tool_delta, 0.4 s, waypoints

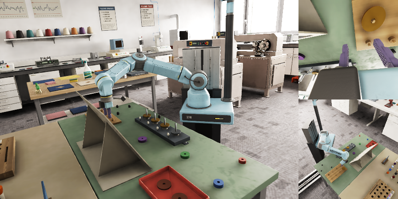R -258 409 1088, 1 100 0, -53 0 85, 56. Base. Camera 481, -2 29 96, 100 8 0

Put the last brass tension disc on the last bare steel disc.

R526535512499501500500
